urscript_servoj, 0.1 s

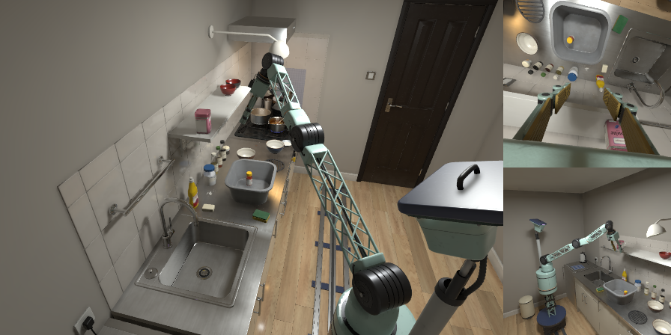R joints -123 -68 12 -157 110 -51, 723 -823 596, 42 4 -91, -9 100 1, 87. Torso joints 220. Base. Camera 327 704 1282, 19 -81 -55, -97 -24 2
servoj([-2.1537, -1.1924, 0.2083, -2.7349, 1.9210, -0.8858])
rq_move(129)
set_torso([0.220])
set_base([0.000, 0.000, 0.0000])

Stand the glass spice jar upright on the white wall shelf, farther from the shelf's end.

servoj([-2.1350, -1.2568, 0.2626, -2.7379, 1.8963, -0.8894])
rq_move(135)
set_torso([0.219])
set_base([0.000, 0.000, -0.0001])
